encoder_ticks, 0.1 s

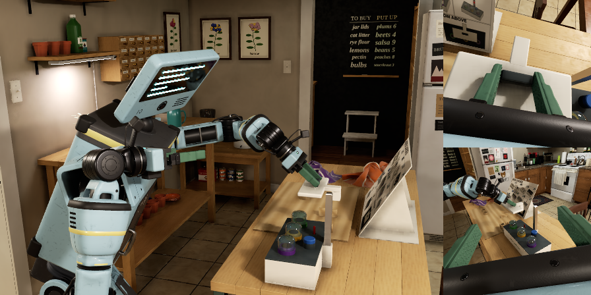R joints 39 54 63 144 -64 78 3, 294 -316 416, 72 69 -7, 69 -71 15, 110. L joints 120 32 -86 100 -125 68 59, 653 93 217, 72 -19 -67, -25 -97 0, 43. Torso joints 409. Base. Camera 475 -1387 703, -8 97 -24, 100 8 -2
2496,2657,2761,3683,1314,2931,2083,110,3417,2414,1073,3180,620,2819,2721,43,409,0,0,2048

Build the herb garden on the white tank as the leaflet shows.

2494,2655,2761,3684,1314,2932,2082,110,3447,2360,1092,3181,632,2871,2756,34,410,0,0,2048
